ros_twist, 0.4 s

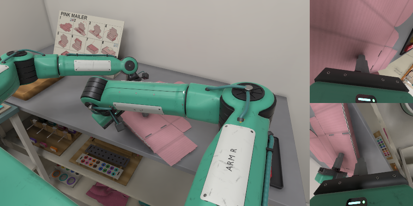R 508 144 915, 45 5 -89, -86 29 -42, 0. L 646 124 866, -15 -51 -85, -9 -85 52, 0. Base. Camera 99 -220 1423, 69 38 -61, 51 -86 4

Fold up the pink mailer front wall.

right_twist: {linear: {x: 0.108, y: -0.042, z: -0.017}, angular: {x: 0.37, y: -0.13, z: 0.18}}
right_gripper: {position: 0.000}
left_twist: {linear: {x: 0.001, y: 0.000, z: -0.001}, angular: {x: 0.00, y: 0.00, z: 0.00}}
left_gripper: {position: 0.000}
cmd_vel: {linear: {x: 0.000, y: 0.000}, angular: {z: 0.000}}
